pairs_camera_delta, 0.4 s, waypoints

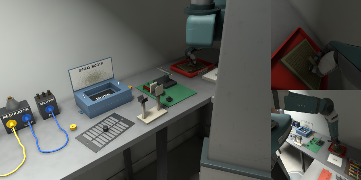R 346 -161 1359, 30 77 57, -39 -45 80, 12, tips 15 28 124, 16 66 125, 7 44 65. Camera 590, -7 -87 -49

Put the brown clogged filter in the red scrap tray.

position x=+0 y=+0 z=+0 rotation rx=+0.0 ry=-0.1 rz=+0.1 grip=+10 thumb thumb_x=+0 thumb_y=-9 thumb_z=+0 index index_x=+0 index_y=+3 index_z=+0 middle middle_x=-1 middle_y=-1 middle_z=+8
